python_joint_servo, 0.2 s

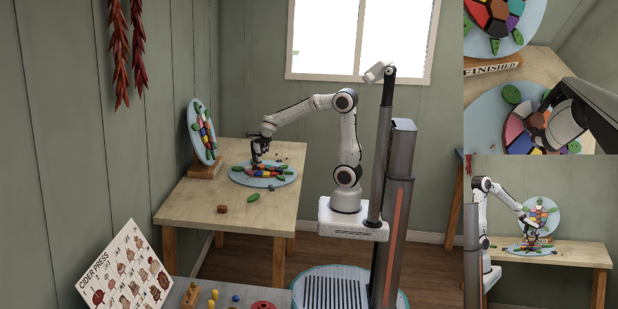R joints 18 1 119 -54 48 62, 535 -240 70, 0 0 -100, 42 -91 0, 22, tips 22 37 176, 22 96 178, 9 64 89, -14 60 80, -31 59 72. Torso joints 377. Base. Camera 212 2207 1032, 17 -92 -35, -98 -19 1
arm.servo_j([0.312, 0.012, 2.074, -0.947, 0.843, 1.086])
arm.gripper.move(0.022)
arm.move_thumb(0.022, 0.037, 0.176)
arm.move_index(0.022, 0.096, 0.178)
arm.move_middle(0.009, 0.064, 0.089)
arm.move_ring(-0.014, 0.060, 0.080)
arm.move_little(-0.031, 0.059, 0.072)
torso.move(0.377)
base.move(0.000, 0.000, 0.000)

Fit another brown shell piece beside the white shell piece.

arm.servo_j([0.311, 0.026, 2.082, -0.959, 0.829, 1.114])
arm.gripper.move(0.007)
arm.move_thumb(0.023, 0.054, 0.172)
arm.move_index(0.024, 0.080, 0.174)
arm.move_ring(-0.014, 0.060, 0.079)
arm.move_little(-0.030, 0.059, 0.073)
